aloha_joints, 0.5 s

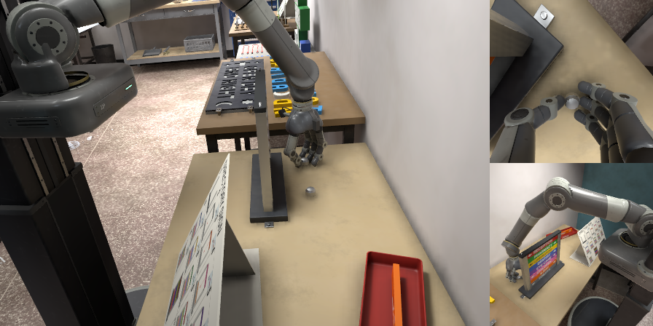R joints -44 71 -10 76 6 39 -29, 560 380 24, 0 0 -100, 70 72 0, 25, tips 0 -24 175, 30 20 177, 0 25 178, -30 17 177. Torso joints 893. Base. Camera 607 -716 623, -19 86 -48, 98 17 -9
[-0.759, 1.248, -0.168, 1.323, 0.112, 0.686, -0.510, 0.17, 0.000, -0.024, 0.175, 0.030, 0.020, 0.177, 0.000, 0.025, 0.178, -0.030, 0.017, 0.177, 0.893, 0.000, 0.000, 0.000]

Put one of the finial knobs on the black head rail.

[-0.771, 1.082, -0.184, 1.423, 0.072, 0.767, -0.629, 0.06, 0.000, -0.015, 0.173, 0.030, 0.017, 0.177, 0.000, 0.016, 0.176, -0.030, 0.014, 0.177, 0.892, 0.000, 0.000, 0.000]
